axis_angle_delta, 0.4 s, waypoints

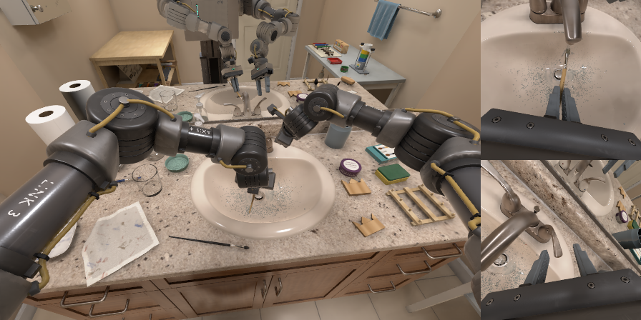R 740 -212 985, 67 0 -74, 63 -52 57, 45. L 571 -98 922, 53 -17 -83, -31 -95 0, 6. Base. Head -5 44. Camera 132 -7 1463, 71 -6 -70, -8 -100 0

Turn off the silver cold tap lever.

right position: 1.6 0.0 -3.1; rotation: 0.15 -0.95 0.28 0.1
left position: 0.2 -0.1 0.0; gripper: 0.0
